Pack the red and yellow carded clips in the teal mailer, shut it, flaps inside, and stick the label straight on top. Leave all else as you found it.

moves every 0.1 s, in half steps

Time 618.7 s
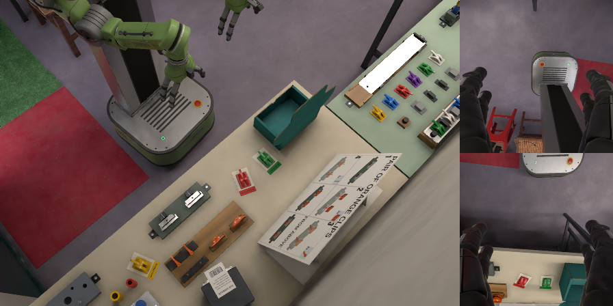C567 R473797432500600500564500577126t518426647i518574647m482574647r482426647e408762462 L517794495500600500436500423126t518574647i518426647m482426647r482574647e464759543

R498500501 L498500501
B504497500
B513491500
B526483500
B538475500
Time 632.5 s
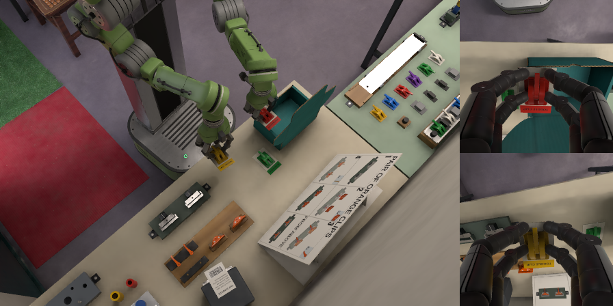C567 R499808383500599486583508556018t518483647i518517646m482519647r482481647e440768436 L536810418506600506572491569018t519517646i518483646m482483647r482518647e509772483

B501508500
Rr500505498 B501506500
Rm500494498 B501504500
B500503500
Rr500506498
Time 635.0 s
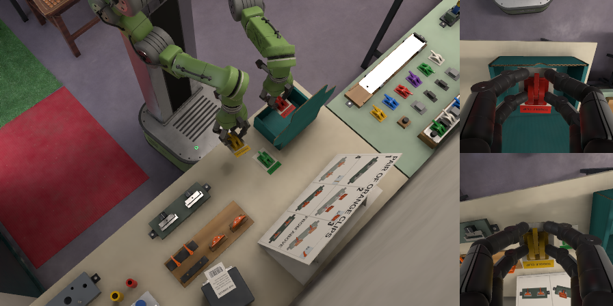C567 R512808394500599486583508556018t518483647i518517646m482518647r482482647e452768447 L549810429506600506572491569018t519517646i518483646m482482647r482518647e521772494

B500502500
Rr500510496 B500504500
Rm500490496 L500498503m500515494 B501506500
Rr500510497 B501508500
Rr500510497 B501509500
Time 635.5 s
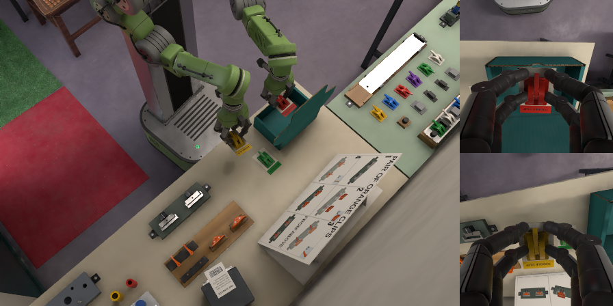C567 R513808395500599486583508556018t518483647i518517646m482518647r482482647e454768449 L550809431506600506572491569018t519517646i518483646m482482646r482518647e523772496

B501509500
Lr500485495 B502510500
Rm500490496 B502510500
B501510500
B501510500
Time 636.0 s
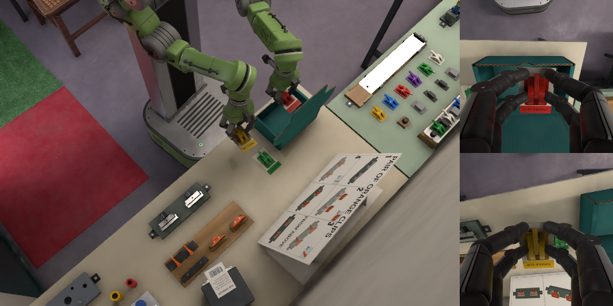C567 R517808399500599486583508556018t518483647i518517646m482518646r482482647e458768452 L554809434506600506572491569018t519517646i518483646m482483646r482518647e527772499

Rr500511496 B501509500
Rm500489497 Lm500515495 B501508500
B501506500
Rr500512496 B501505500
B501503500
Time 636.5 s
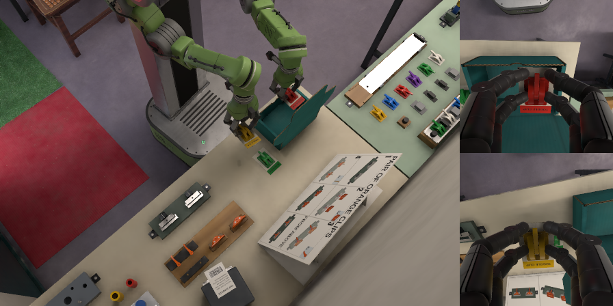C567 R520807402500599485583508556018t518483647i518517646m482518647r482482647e461768455 L557809437506600506572491569018t519517646i518483646m482483647r482518647e530772502

Lr500484494
hold
Rm500488496
hold
hold
